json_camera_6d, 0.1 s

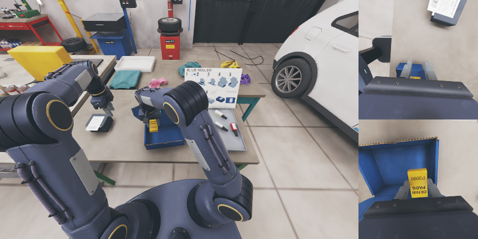R -158 31 724, 1 63 77, -99 12 -8, 48. L -356 -42 622, 0 63 78, -15 -77 62, 32. Base. Camera 1588, 0 -63 -78
{"right": {"position": [-0.158, 0.031, 0.724], "rotation": [0.143, 0.766, -0.627, -0.990, 0.116, -0.084], "gripper": 0.048}, "left": {"position": [-0.356, -0.042, 0.622], "rotation": [-0.989, 0.115, -0.093, -0.147, -0.769, 0.622], "gripper": 0.032}, "base": [0.000, 0.000, 0.000]}

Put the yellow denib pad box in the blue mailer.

{"right": {"position": [-0.167, 0.032, 0.723], "rotation": [0.148, 0.770, -0.621, -0.989, 0.116, -0.093], "gripper": 0.040}, "left": {"position": [-0.356, -0.042, 0.621], "rotation": [-0.989, 0.114, -0.094, -0.147, -0.769, 0.622], "gripper": 0.032}, "base": [0.000, 0.000, 0.000]}
